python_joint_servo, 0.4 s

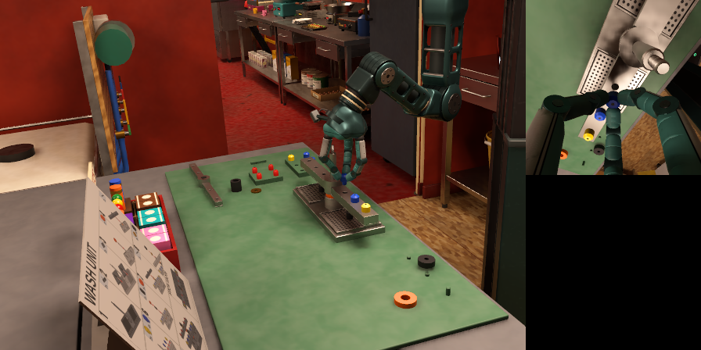R joints -53 -5 131 -18 -86 -157, 298 225 1016, 5 3 -100, -91 -42 -5, 13, tips 0 -15 151, 13 7 152, -12 7 152. Torso joints 829. Base. Camera 184 1394 1487, 24 -90 -37, -97 -22 -9
arm.servo_j([-0.919, -0.094, 2.281, -0.319, -1.497, -2.746])
arm.gripper.move(0.013)
arm.move_thumb(0.000, -0.015, 0.151)
arm.move_index(0.013, 0.007, 0.152)
arm.move_middle(-0.012, 0.007, 0.152)
torso.move(0.829)
base.move(0.000, 0.000, 0.000)

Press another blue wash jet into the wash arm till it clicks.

arm.servo_j([-0.925, -0.134, 2.233, -0.334, -1.401, -2.712])
arm.gripper.move(0.015)
arm.move_thumb(0.000, 0.009, 0.136)
arm.move_index(-0.017, -0.011, 0.128)
arm.move_middle(0.018, -0.010, 0.128)
